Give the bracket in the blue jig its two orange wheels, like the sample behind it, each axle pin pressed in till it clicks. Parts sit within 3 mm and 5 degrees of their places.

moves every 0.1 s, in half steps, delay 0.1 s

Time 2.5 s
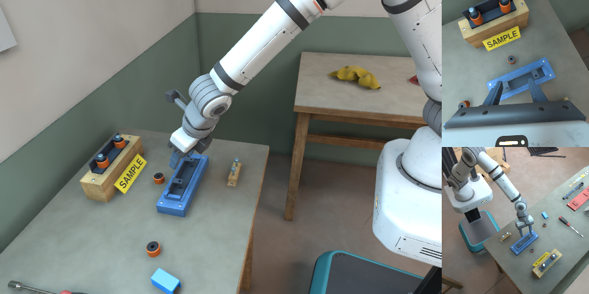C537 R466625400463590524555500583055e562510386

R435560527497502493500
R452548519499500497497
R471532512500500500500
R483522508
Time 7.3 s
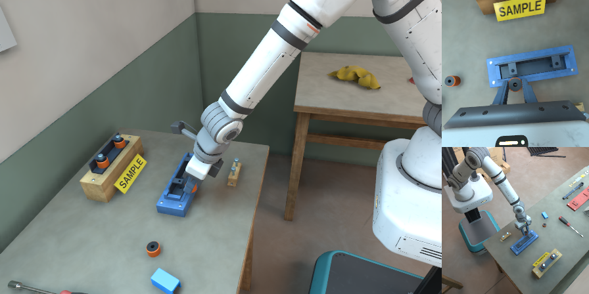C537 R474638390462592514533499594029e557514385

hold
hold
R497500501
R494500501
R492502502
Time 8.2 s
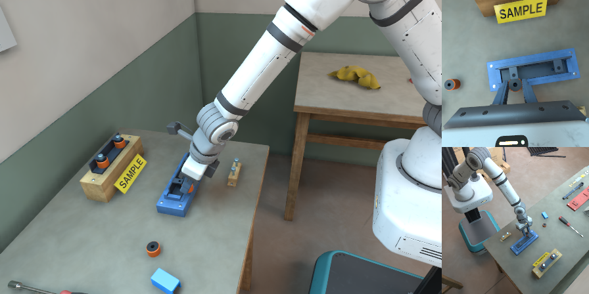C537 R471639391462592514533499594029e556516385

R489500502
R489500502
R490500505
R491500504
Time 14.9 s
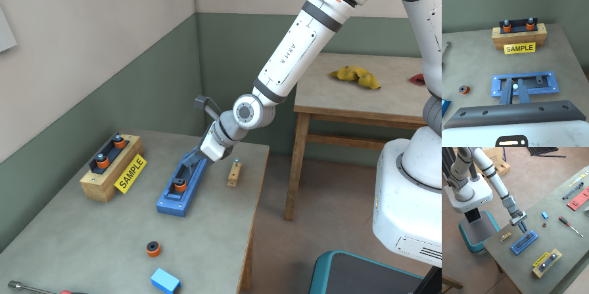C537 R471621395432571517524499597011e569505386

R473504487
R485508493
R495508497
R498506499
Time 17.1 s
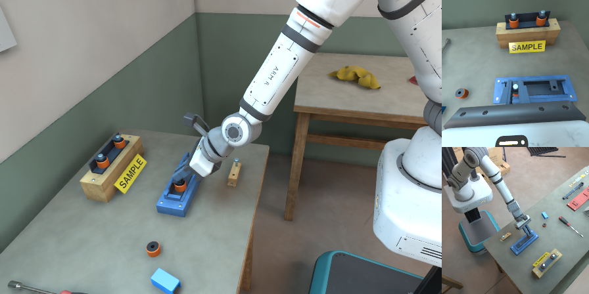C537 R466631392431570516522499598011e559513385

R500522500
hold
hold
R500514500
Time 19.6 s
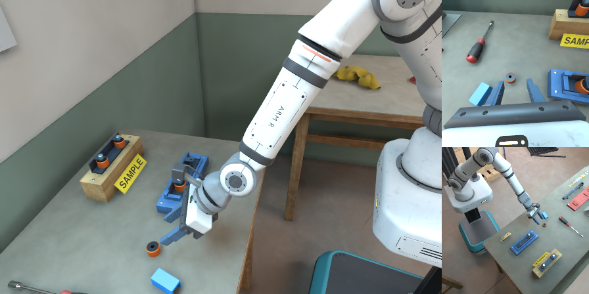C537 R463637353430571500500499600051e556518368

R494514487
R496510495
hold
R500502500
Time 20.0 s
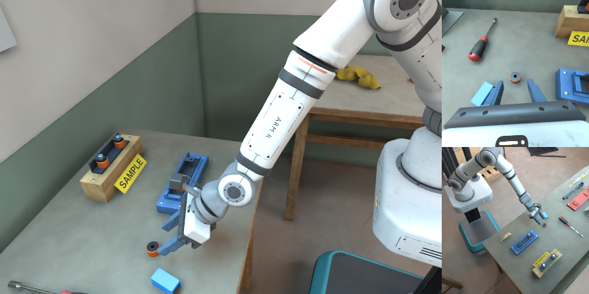C537 R462640351429571499498499600051e554521366

hold
hold
R493508500
R483516501
R474524500
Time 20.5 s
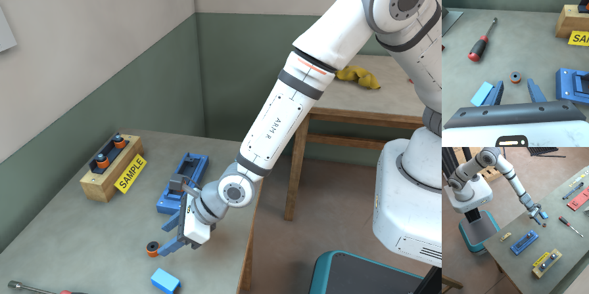C537 R461640351429571499498499600051e553522366

R471526501498500499492
R477522499
R483518501500500500489
R488510500
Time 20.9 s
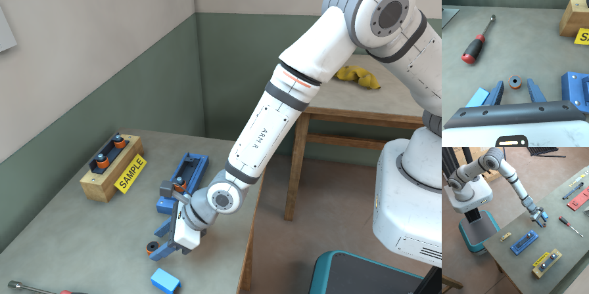C537 R456646351430571499498500600046e549527366

R494508498
hold
hold
R500498500
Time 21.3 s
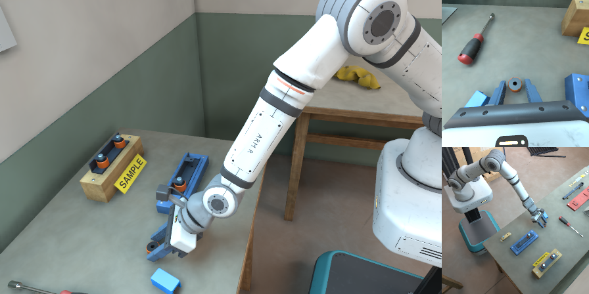C537 R455647351430571499498500600040e547529365

R500498500500500500460
hold
hold
hold
hold
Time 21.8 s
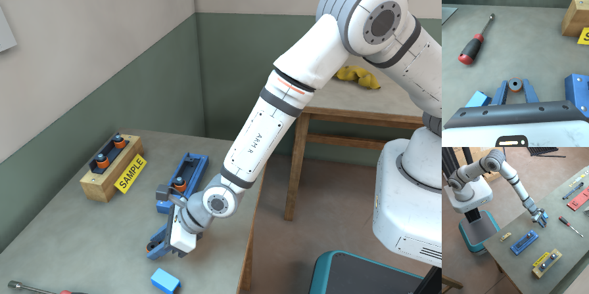C537 R454647351430571499498500600029e547529365

hold
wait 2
R502484504
R507466512
R522450533500504500500
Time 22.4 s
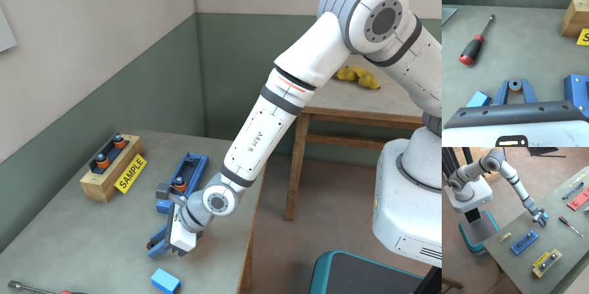C537 R455645351430571499498500600028e548529366

R537448557500508500500
R549456579500514500500
R558466592500518500500
R561476598501520498500
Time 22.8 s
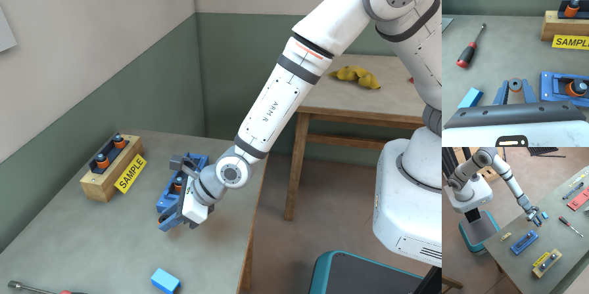C537 R463636363430571504505500600028e555519371

R562480599501520498500
R561484601500520500500
R560488603500522500500
R556494605500522500500
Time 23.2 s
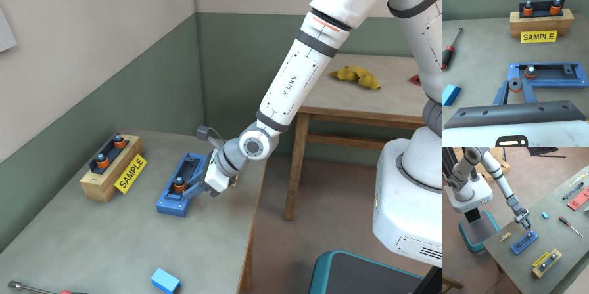C537 R475632383431571513519500598028e562511379

R548500607500520500500
R531510603500518500500
R512520593501516498500
R490524567
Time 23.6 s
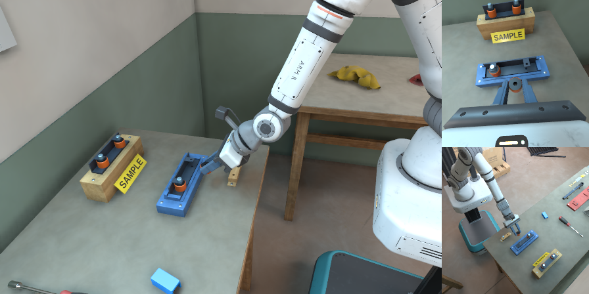C537 R484632404433571522532501595028e566507388

R479524541500504500500
R480518520500502500500
R486512507
R491506504
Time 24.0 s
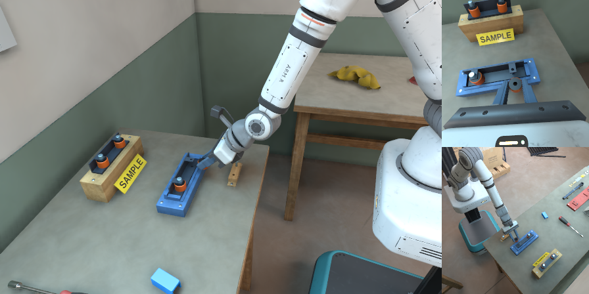C537 R481637412435572524535500594028e561511393

R494504501
hold
hold
hold
R497500501
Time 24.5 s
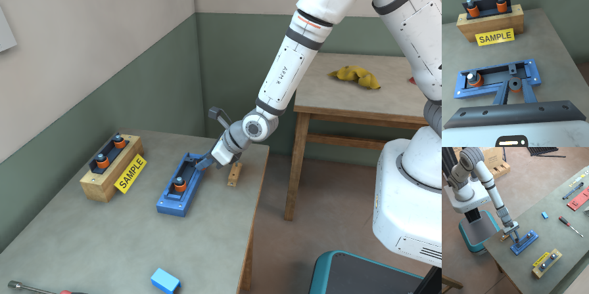C537 R480638412435572524535500594028e560512394

R493502500502500501500
R489502502
R489500502
R491498504
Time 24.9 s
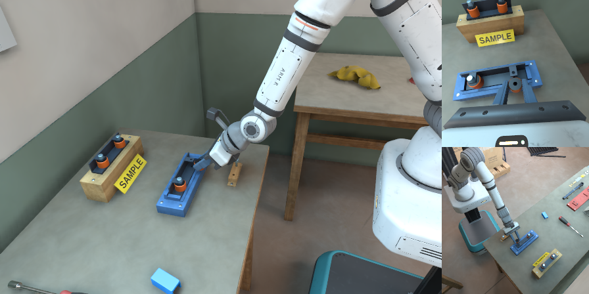C537 R478638412434571525535500594028e559513393

R489498502
R489500502
R489500502
R491500504
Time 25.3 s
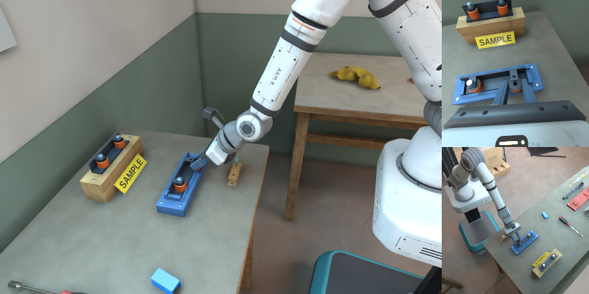C537 R476638413434571525535499594028e558514394

R489500502
R489500502
R489500502
R491498504
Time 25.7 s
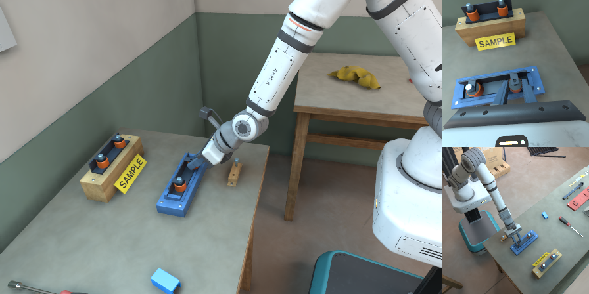C537 R474638413434571525535500594028e557515394

hold
R497498501500500500510
R500500500500500500509
hold
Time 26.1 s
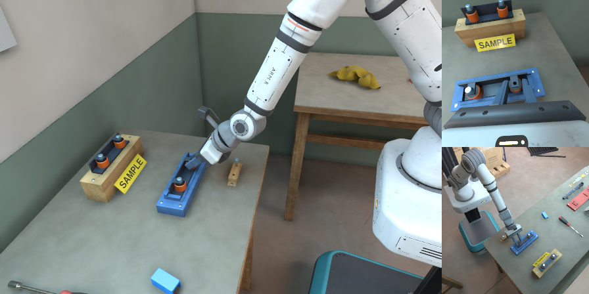C537 R472638414434571525535499594033e557515394

hold
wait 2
R510488495
R524476492
R543466492500502500500
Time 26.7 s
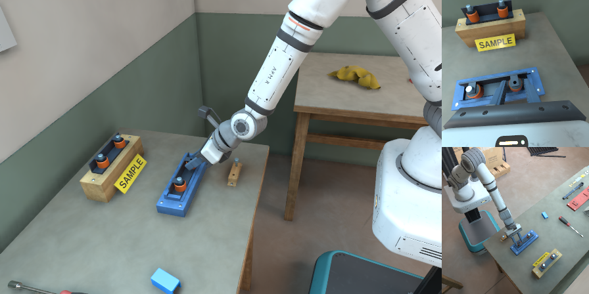C537 R474637413434571525535500594037e557515394

R560470496500506500495
R583484508500512500500
R599498520500516500492
R603510528500518500500
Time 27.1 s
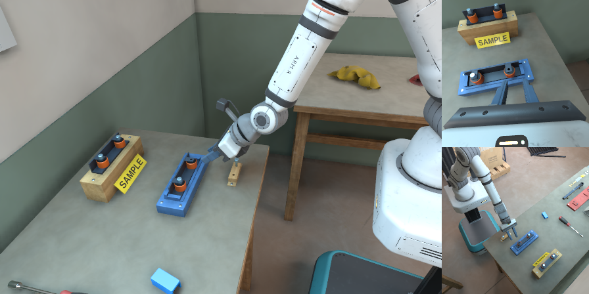C537 R487632413436571528540500592029e566508393

R592518528500518500500
R563522521
R535522513
R515520507498502499500
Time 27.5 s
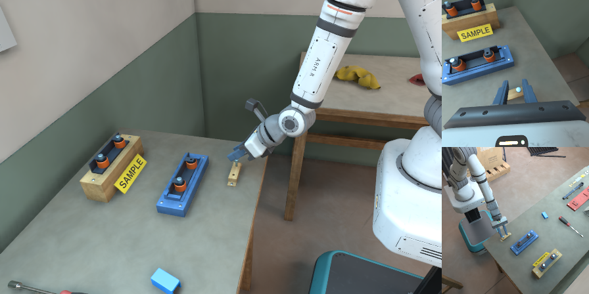C537 R503635418438571534548500588029e569505394

R502518504
R499516502
R497512501
hold
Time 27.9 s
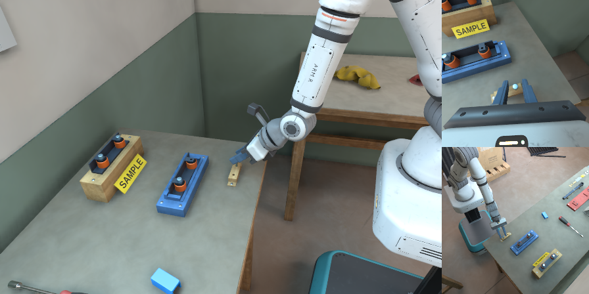C537 R504639418439571534549500587029e566507395

hold
hold
R500500500500500500471
hold
hold
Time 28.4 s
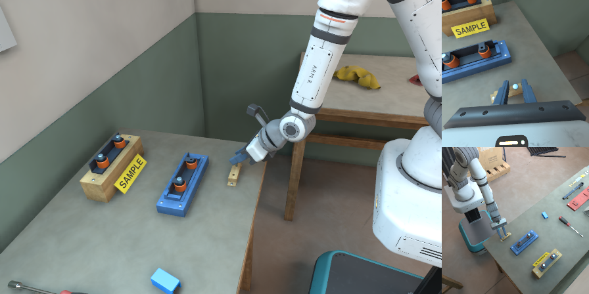C537 R504639418439571534549500587023e566508395

hold
hold
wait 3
R500482500
R497466501
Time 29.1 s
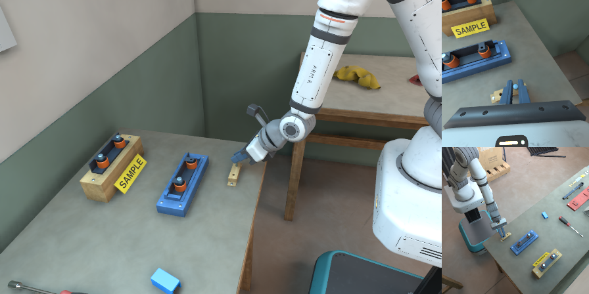C537 R504639418439571534549500587011e566508395

R483450496500498500500
R461446494500494500500
R429446488501490498500
R407450486501486498500
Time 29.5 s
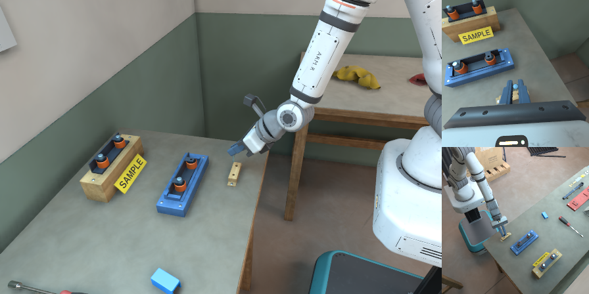C537 R500631418438571533548500588011e573503394

R396458484500484500500
R401466484499486502500
R420480487501490503500
R440492490502492501500
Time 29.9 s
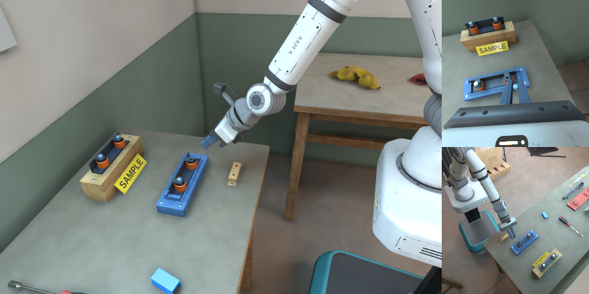C537 R481622415436572527539500592011e572504394

R464504493
R481510497
R494510498
R497506501
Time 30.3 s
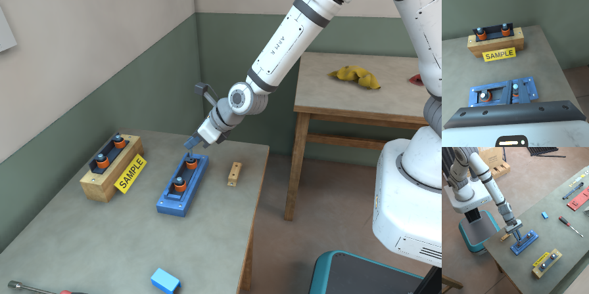C537 R472622414435571526536499593011e567507393

R500502500
hold
hold
R500504500
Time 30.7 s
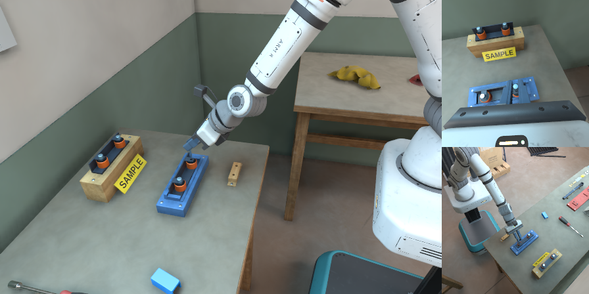C537 R472623414435571526536499593011e566507393

R500510500
R500514500
R500516500
R500518500
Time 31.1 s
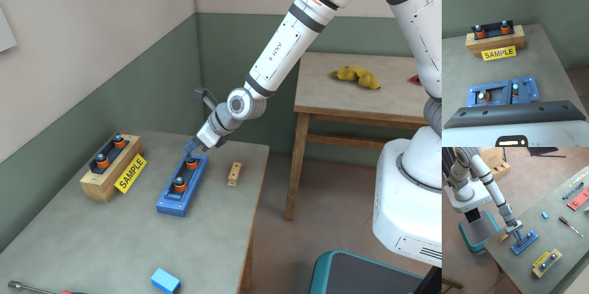C537 R472625414435571526536499593011e565508394

R500520500
R500520500
R500524500
R500530500
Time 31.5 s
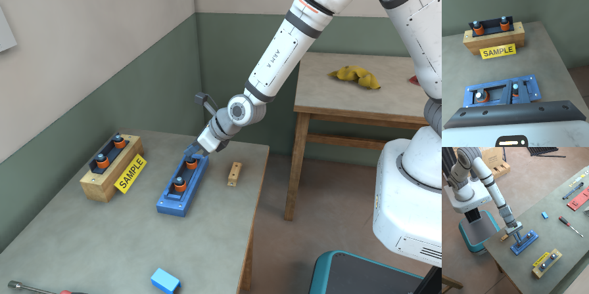C537 R472629414434571526536499593011e563510394

R500530500
R500534500498500499500
R500532500
hold
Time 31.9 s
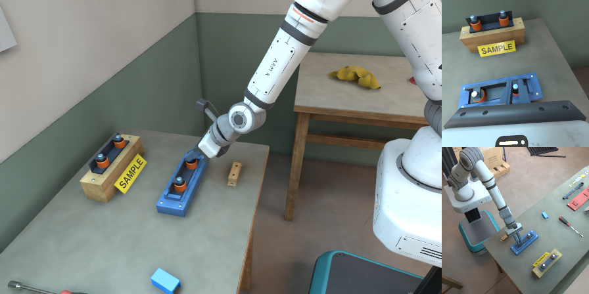C537 R472633414433570526536500593011e560512394

hold
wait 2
R500514500
R500508500
R500504500
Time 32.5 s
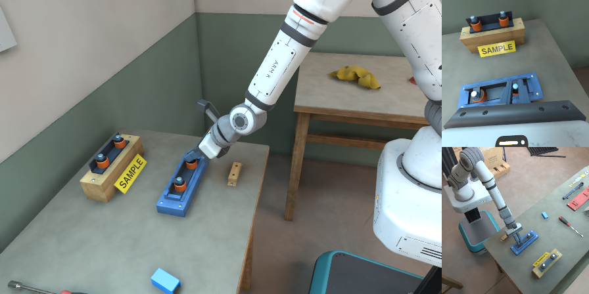C537 R472633414433570526536500593011e559513394

R500502500499500497515
R500502500499500497500
hold
hold
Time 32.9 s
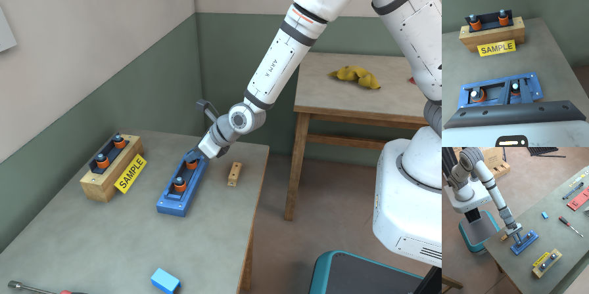C537 R472633414434571526536499593023e559513394

hold
hold
R507484497
R513468494500500500514
R524450492
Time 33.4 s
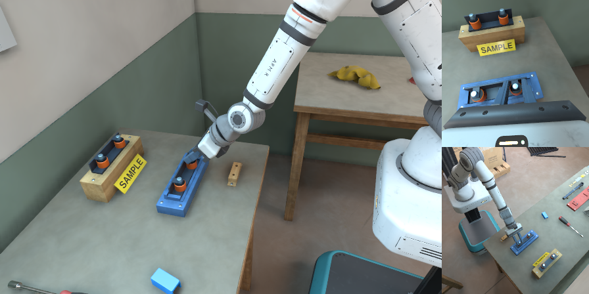C537 R472633414435571525536499593026e560512394

R531442489500500500527
R536438488
R537438486500500500526
R537440486
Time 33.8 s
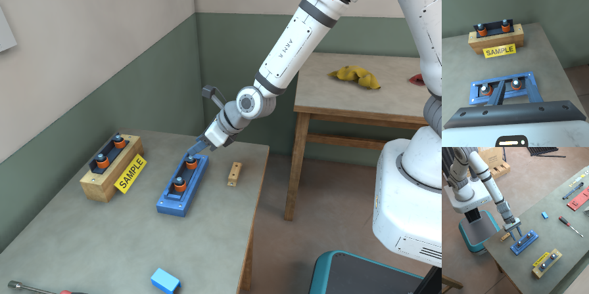C537 R478622412434571525536500593048e571504392

R535446487500500500514
R528458489
R520470491
R509484496
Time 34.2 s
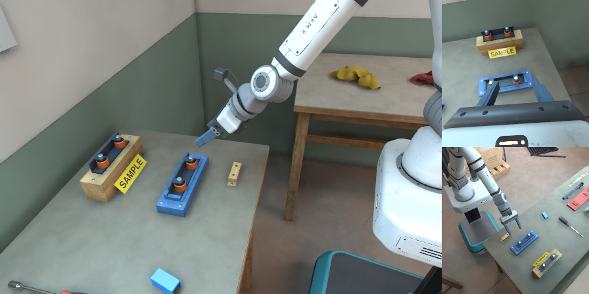C537 R485611409434571525536500593071e583497391

hold
hold
hold
hold
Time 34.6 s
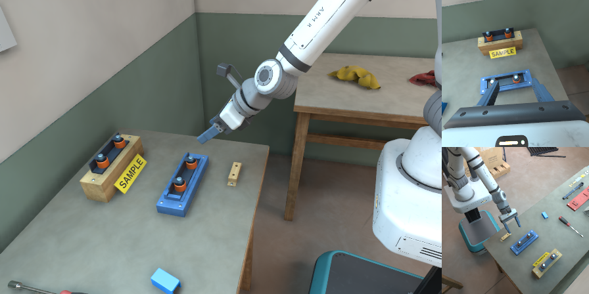C537 R486609408434571525536499593071e585496390

hold
hold
hold
hold
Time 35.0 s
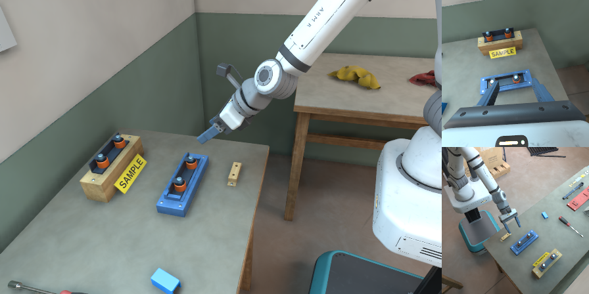C537 R486609408434571525536499593071e585496390

hold
hold
hold
hold
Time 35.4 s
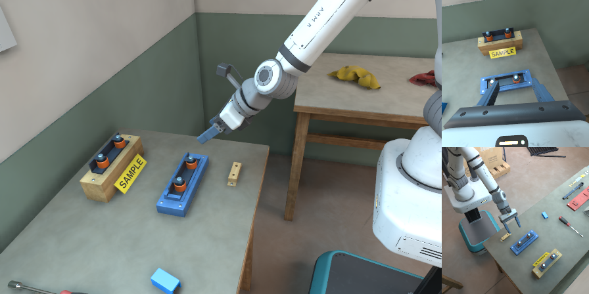C537 R486609408434571525536499593071e585496390

done
